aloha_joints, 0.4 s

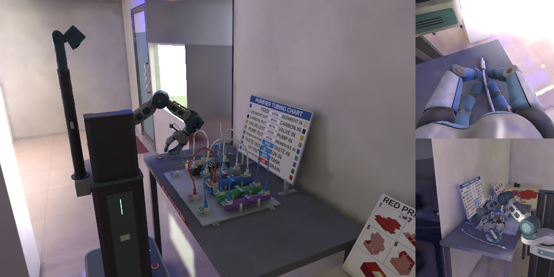R joints 44 67 47 88 -55 90 9, 153 -360 53, 25 66 -71, 49 -72 -50, 22, tips 0 -21 157, 20 0 158, 0 21 157, -21 0 158. Torso joints 573. Base. Camera -1597 119 728, 87 -37 -32, -40 -92 -2
[0.768, 1.161, 0.820, 1.535, -0.952, 1.571, 0.163, 0.14, 0.000, -0.021, 0.157, 0.020, 0.000, 0.158, 0.000, 0.021, 0.157, -0.021, 0.000, 0.158, 0.573, 0.000, 0.000, 0.000]

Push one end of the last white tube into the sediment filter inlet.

[0.412, 1.560, 0.898, 1.447, -0.886, 1.587, 0.085, 0.14, 0.000, -0.021, 0.157, 0.021, 0.000, 0.158, 0.000, 0.020, 0.158, -0.022, 0.000, 0.158, 0.573, 0.000, 0.000, 0.000]
